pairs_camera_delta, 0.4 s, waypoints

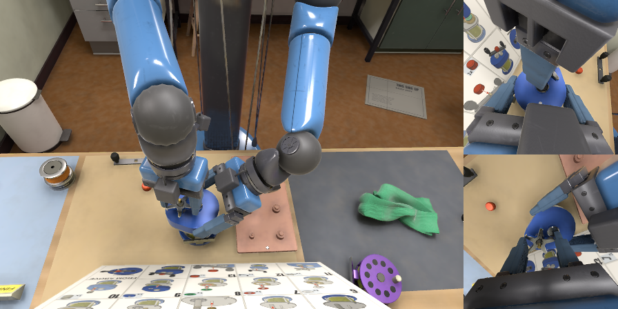R -93 87 540, -4 61 79, 97 22 -11, 49. L -65 107 573, -79 49 35, -22 -78 59, 86. Base. Camera 600, 4 -61 -79

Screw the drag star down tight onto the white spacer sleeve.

R: position x=-2 y=+1 z=-1 rotation rx=-2.2 ry=+32.4 rz=+42.7 grip=-8 | L: position x=+0 y=+0 z=+0 rotation rx=+0.0 ry=+0.0 rz=-0.1 grip=-8 | base forward=+0 left=+0 turn_left=+0.0
